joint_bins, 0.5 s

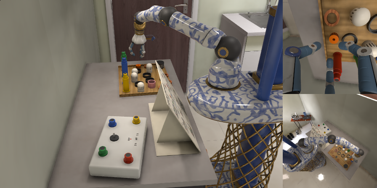R joints 42 69 -37 48 37 64 -129, 432 -557 910, 6 -13 -99, 52 85 -8, 46, tips 0 -31 146, 27 16 147, -27 16 147. Torso joints 577. Base. Camera 494 1039 1552, -4 -86 -51, -100 6 -3

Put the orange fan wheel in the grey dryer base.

130 146 137 126 130 111 129 83 128 128 128 128 128 128 128 128 128 128 128 128 128
